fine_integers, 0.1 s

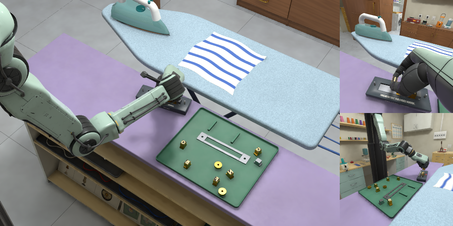R 615 241 89, -21 44 -87, 84 53 7, 3, tips 20 42 148, 22 73 149, 8 54 75, -13 51 67. Camera 43 -875 1408, 31 57 -76, 87 -49 -1
61526,24062,8863,-12819,-23754,-4226,292,1958,4159,14783,2174,7277,14938,829,5444,7541,-1343,5142,6704

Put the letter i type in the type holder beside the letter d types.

61527,24066,7555,-12806,-23721,-4226,0,2166,5889,14167,2406,5704,14399,828,5446,7532,-1341,5145,6696
